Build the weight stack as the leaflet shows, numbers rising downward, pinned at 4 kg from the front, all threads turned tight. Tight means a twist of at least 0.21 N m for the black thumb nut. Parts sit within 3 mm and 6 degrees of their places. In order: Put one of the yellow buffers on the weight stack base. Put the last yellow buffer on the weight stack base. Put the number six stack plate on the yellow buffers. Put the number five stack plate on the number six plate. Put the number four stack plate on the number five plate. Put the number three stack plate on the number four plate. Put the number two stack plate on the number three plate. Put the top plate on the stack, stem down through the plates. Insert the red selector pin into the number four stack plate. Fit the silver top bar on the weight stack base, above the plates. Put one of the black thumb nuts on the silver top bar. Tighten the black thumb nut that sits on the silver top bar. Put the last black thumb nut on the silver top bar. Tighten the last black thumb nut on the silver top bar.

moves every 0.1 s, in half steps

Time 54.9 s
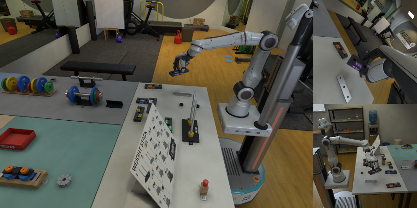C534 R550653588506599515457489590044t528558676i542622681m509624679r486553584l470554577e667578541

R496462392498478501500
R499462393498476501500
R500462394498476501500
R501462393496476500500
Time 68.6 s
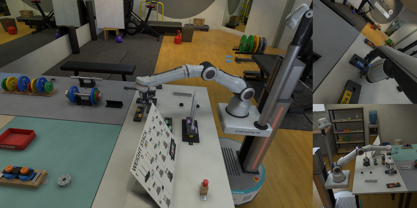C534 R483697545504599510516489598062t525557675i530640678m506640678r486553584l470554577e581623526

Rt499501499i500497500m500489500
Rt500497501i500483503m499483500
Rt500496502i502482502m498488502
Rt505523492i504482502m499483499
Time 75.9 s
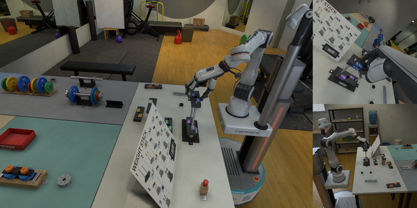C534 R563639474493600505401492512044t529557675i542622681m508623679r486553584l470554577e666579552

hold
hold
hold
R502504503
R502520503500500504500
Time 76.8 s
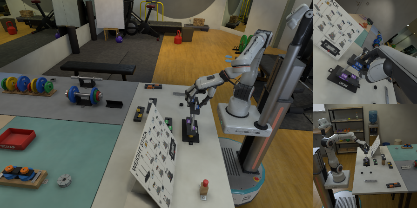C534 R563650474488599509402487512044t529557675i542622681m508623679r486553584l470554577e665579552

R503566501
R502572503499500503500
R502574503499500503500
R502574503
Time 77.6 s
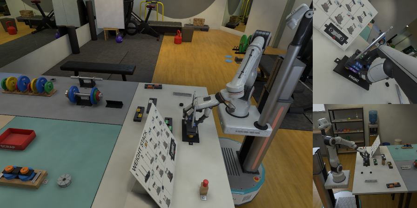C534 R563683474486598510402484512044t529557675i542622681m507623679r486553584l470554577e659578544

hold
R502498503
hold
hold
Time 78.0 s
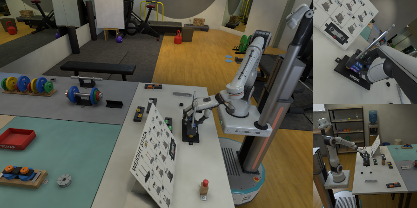C534 R563683474485598510402484512044t529558675i542622681m507623679r486553584l470554577e659578544

hold
Rt497502500i501508500m500509500
Rt493496501i499497501m501517500
Rt491495501i497493502m501517500
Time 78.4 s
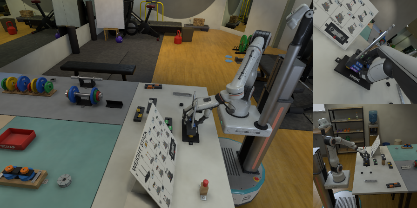C534 R563683474485598510402484512050t527557675i543626681m508632679r486553584l470554577e659578544

Rt492496500i497493502m501517499
R501506502t498499500i498493501m500505499
R502506503499500498500t504500501i500499501m500499500
Rt506500501i502504500
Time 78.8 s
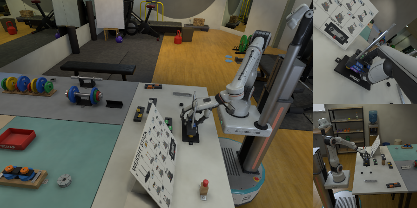C534 R563684474485598510402484512059t521553676i541623683m508644678r486553584l470554577e659578543

Ri505509499
Ri507516496m499499500
Ri504515496
Ri494515496
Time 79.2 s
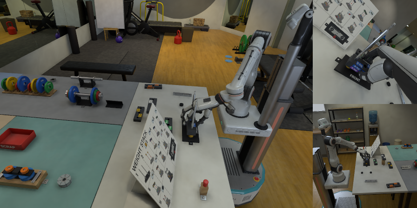C534 R563684474485598510402484512065t525553677i547637680m508642679r486553584l470554577e659578544

Rm499500499
R501496502i492508498
R504488500i492507498m499500499
R507474501i492505498m499500500
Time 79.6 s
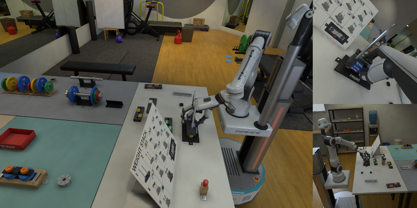C534 R563683474485598510402484512068t526553677i536644679m507642678r486553584l470554577e659578544

R505448501
R503424501
R501406502i499501500
R501394502502500499500i499500500
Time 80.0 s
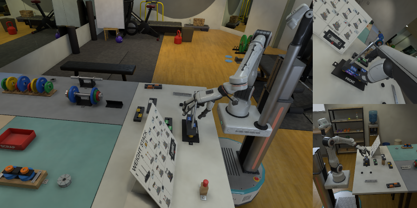C534 R564668474485598509402484512070t526553677i530647677m506642678r486553584l470554577e663578550

R499390503i499500500
R497394502502498499500
R485410502502490499500i500501500
R469430502502480496500
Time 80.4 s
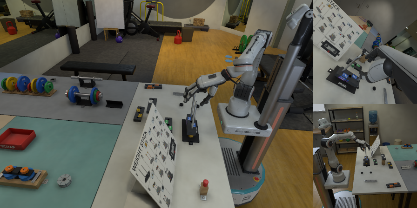C534 R563648474485598510402484510070t526553677i529647677m506642678r486553584l470554577e666579553

R455468502506472494500
R449498504506466494500
R449516504505464493500
R450520505503464494500
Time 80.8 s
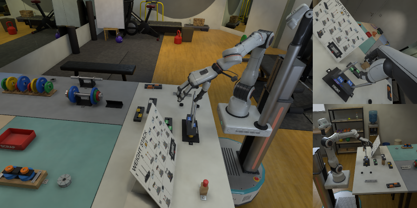C534 R552643474489599512402491483070t526553677i530647677m506642678r486553584l470554577e665578549

R449524508504464495500t500501500
R448526509504464495500
R450528510504466495500
R451530512504464495500
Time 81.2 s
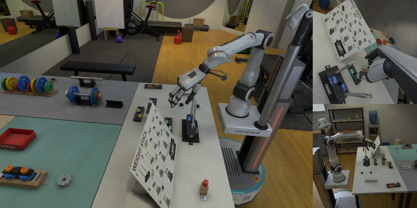C534 R541648475491599513410498457069t526554677i530647677m506642678r486553584l470554577e660578544

R452532513506464494500
R454530512506466494500
R459530512506466494500
R460530514507464496500
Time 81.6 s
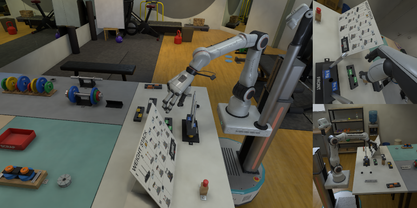C534 R531655477492598517425505434069t526554677i530647677m506642678r486553584l470554577e650578538

R462528515507464496500
R466526513507466496500
R467522512507466496500
R470520512506464494500
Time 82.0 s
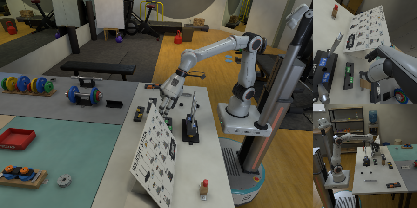C534 R523661480490597520446512417069t526554677i530647677m506642678r486553584l470554577e638580534

R472518511506464494500
R474518510507464496500
R475516509507464496500
R475514509505464497500
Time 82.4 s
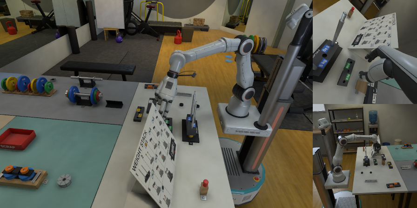C534 R516665482488597523472519406069t526554677i530647677m506642678r486553584l470554577e626584532

R474516510505464497500
R475518509505466497500
R478524510505466497500
R482528508503470498500
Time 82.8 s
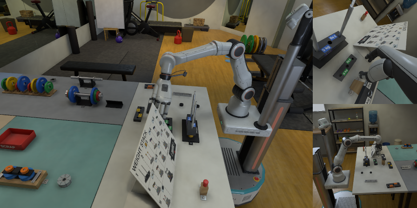C534 R510670483484596523499523403069t526554677i530647677m506642678r486553584l470554577e615590530

R488530507503480498500
R495528503502490499500
R501514502
hold
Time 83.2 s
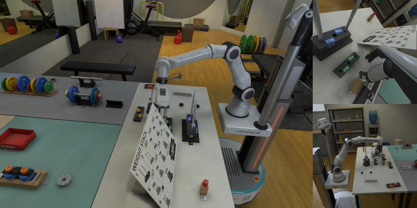C534 R508676484482596522509524403069t526554677i530647677m506642678r486553584l470554577e610592529

hold
hold
R511504496
R522512490
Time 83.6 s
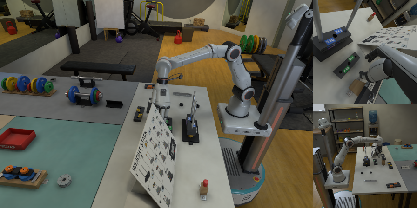C534 R510676483482596522509524403069t526554677i530647677m506642678r486553584l470554577e611592529

R537522481
R550530474
R548534475
R536536482500500500500
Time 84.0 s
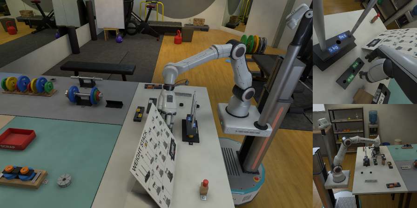C534 R519684478482596523509525403069t526554677i530647677m506642678r486553584l470554577e617589528

R521536493
R509534500
R503528501
R501522502
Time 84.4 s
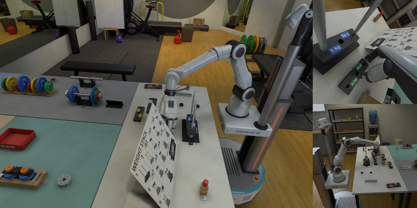C534 R520691477483596523509525403069t526554677i530647677m506642678r486553584l470554577e616589527

R504510502
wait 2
R501498502
hold
R502498508
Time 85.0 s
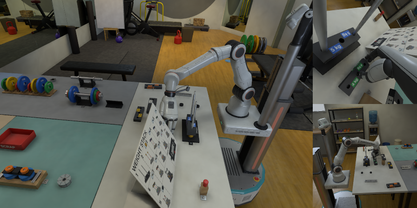C534 R520692477483596523509524403069t526554677i530647677m506642678r486553584l470554577e616589527

R503498517
R505498525
R505498529
R505500536
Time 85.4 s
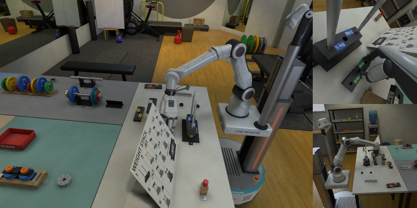C534 R521692481482596522509524403071t526554677i529649677m506644678r486553584l470554577e617588529

R503500546i501496501m500497500
R505498553m500495500
R506498559i501494502m500493501
R506498563i501494502m500492501
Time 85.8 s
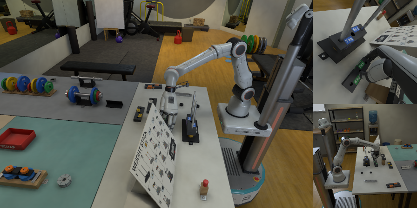C534 R522692491482596522509524403070t526554677i530648677m506643678r486553584l470554577e619587533

R506498563i501493502m500492501
R506498563i500495502
R506498563i499494502m501496500
R506498563i498494502m501500500
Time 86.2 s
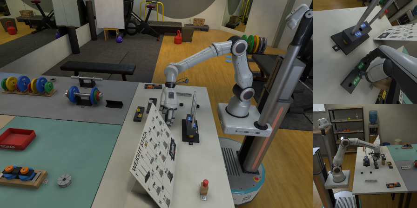C534 R522692504482596522509524403066t526554677i530644678m506638678r486553584l470554577e622586537

R506498563i498498500m501504499
R506500563i499502499m500507499
R506500563t500499500i501507498m499505499
R506500563i502508498m499501500
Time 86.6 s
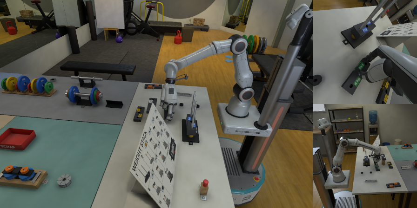C534 R523692517482596522509523403069t526554677i528645678m506644677r486553584l470554577e623585540

R507500561i504507497m500498500
R506498552i505506497m500494501
R504498539i504507497m500491502
R503500521i502507497m500488502
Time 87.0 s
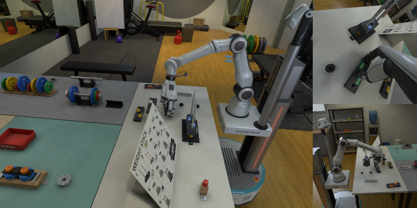C534 R524692527482596522509523403072t526554677i532650677m506644677r486553584l470554577e624584543

Rt500501500i498506498m500487502
Ri497500500m500487501
Ri497496501
Ri499494502m501494499
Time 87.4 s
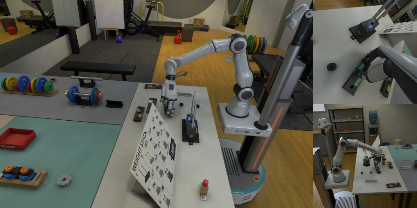C534 R524692529482596522509524403068t526554677i530651676m505637679r486553584l470554577e624584543

Ri500496501m502499498
R501498502m502506497
Rm502511497
R502492499i500499501m500510499
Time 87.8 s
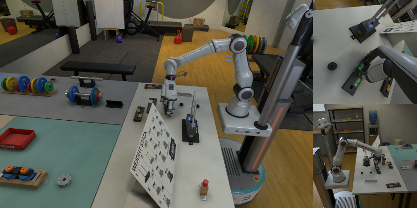C534 R524692529482596523509524403069t526554677i530647677m507642676r486553584l470554577e624584543

R501480495t500499500m499502501
R502460492i499500500m498497502
R501440495i500501500m499496502
R503434501497508499500
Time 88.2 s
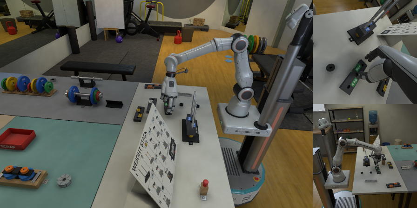C534 R524684528482596523509524403070t526554677i530647677m506643678r486553584l470554577e626583543

R506448506495522499500t500501500
R509468511493534499500
R510486510493536499500
R510498510492536502500
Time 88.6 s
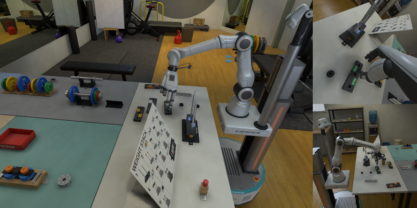C534 R526677529488597521488520403069t526554677i530647677m506642678r486553584l470554577e633581543

R510502513492536502500
R509502516492536502500
R508502514492536502500
R508500514493536504500t500499500
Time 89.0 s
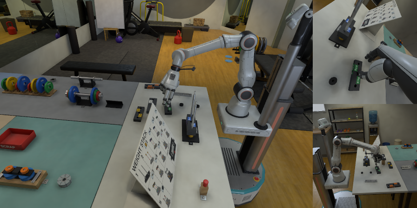C534 R527677532492598518460513409069t526554677i530647677m506642678r486553584l470554577e639580544

R508500514496536505500
R507500512496536505500
R507500512494536506500
R509498511494534506500
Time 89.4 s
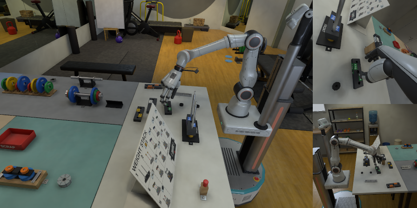C534 R529678535494599515436508424070t526554677i530647677m506642678r486553584l470554577e647578543

R508498509494536506500
R507498508494536506500
R508500507494536506500
R508500507497536506500
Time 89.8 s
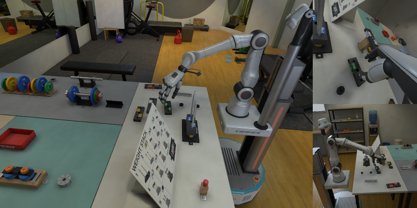C534 R530678536495599511417502445070t526554677i530647677m506642678r486553584l470554577e655578542

R507498508497534506500
R506496510495534507500
R507496512494536506500
R507494512494536506500
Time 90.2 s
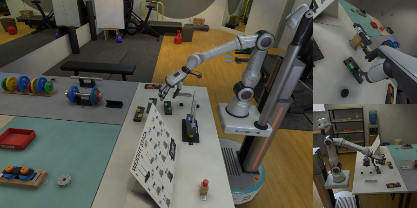C534 R531678538493599509405496469070t526554677i530647677m506642678r486553584l470554577e662578542

R506492515492536507500
R506496519492534507500
R507504521491532505500
R506514519493526504500
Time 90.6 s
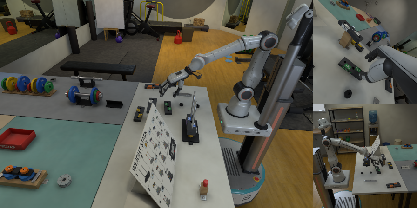C534 R532677542490599504401490496070t526554677i530647677m506642678r486553584l470554577e667578541

R503522514497516502500
R501522506501508502500
hold
R503502501500500500500
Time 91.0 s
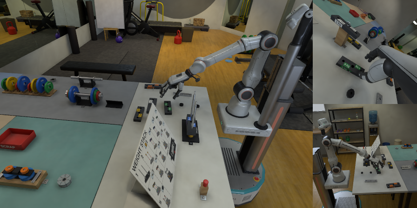C534 R533681543489599503401489504070t526554677i530647677m506642678r486553584l470554577e667578541

hold
hold
hold
Ri500502499m500498500
hold
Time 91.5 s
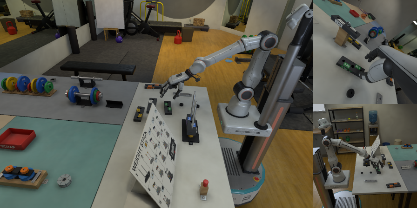C534 R533681543489599503401489504070t526554677i530648677m506642678r486553584l470554577e667578541

Ri500500499
Ri500496501
Ri500494501
Ri500493501
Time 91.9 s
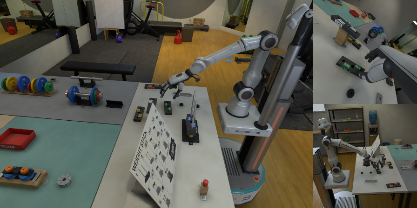C534 R533681543489599503401489504069t526554677i530646677m506641678r486553584l470554577e667578541

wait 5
R500500500
hold
hold
R501500502
hold
R502500499
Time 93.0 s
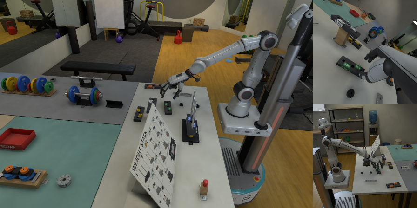C534 R533682543489599503401489504065t526554677i530640678m506641678r486553584l470554577e667578541

R501504493
R500512484
R500526468
R501534458
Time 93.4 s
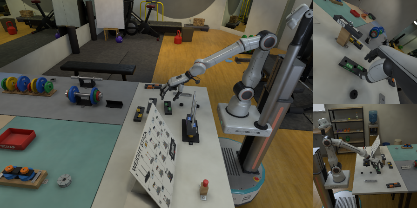C534 R532685539489599503401489504065t526554677i530640678m506641678r486553584l470554577e665578542

R502538462500498500500
R501536474
R502536487500500500500
R502532496
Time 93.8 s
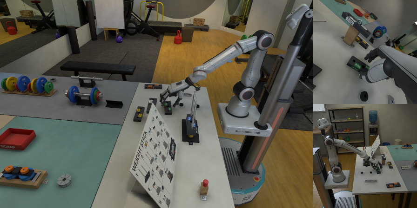C534 R533693533489599503401489503065t526554677i530640678m506641678r486553584l470554577e660578542

R500528500
R501520502
R501510502
Rt500504499
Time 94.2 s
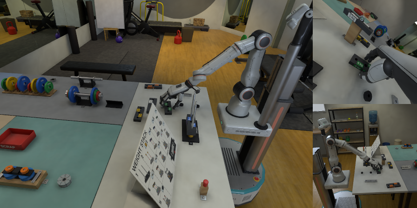C534 R533697533489599503401489503064t525555676i530640678m506641678r486553584l470554577e657578542

Rt501505498
R500508504t500504498
Rt500501498
Rt499500498
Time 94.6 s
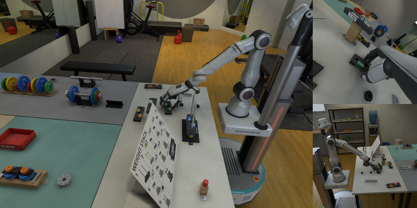C534 R533697533489599503401489503060t525560674i530640678m506641678r486553584l470554577e657578542

Rt500499500i500493501m500491500
Rt500493503i500483502m500483500
Rt500487504i502483502m498487502
Rt501499502i504482501m498483498
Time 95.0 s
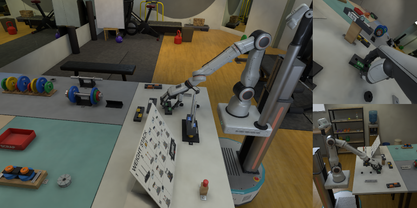C534 R532697533489599503401489503049t525558674i531627679m505629679r486553584l470554577e657578542

Rt506526490i504482500m500483498
Ri504482500m502483498
Ri504482499m503483497
Rt504525489
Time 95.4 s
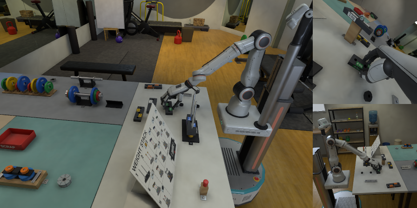C534 R532697533489599503401489503044t528559674i537623680m507625678r486553584l470554577e657578542

hold
Ri500482500
hold
hold
R504496502
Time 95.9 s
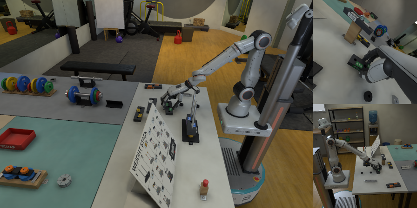C534 R532697533489599503401489503044t529559674i539623680m508624678r486553584l470554577e657578542

R504488502
R501478502
R499466503
R498450501
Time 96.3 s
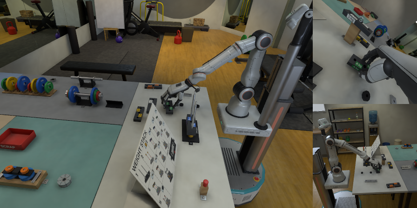C534 R533693533490599503401490503044t530557675i539622680m508623678r486553584l470554577e659578542

R500440500
R502448499
R502464499
R503482501
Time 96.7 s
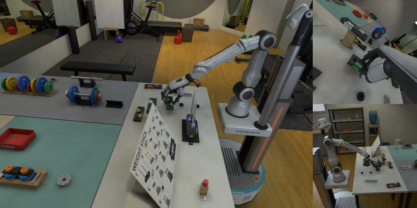C534 R533686533490599503401490503044t530557675i539622680m508622678r486553584l470554577e664578542

hold
hold
hold
R501480497
R502464492
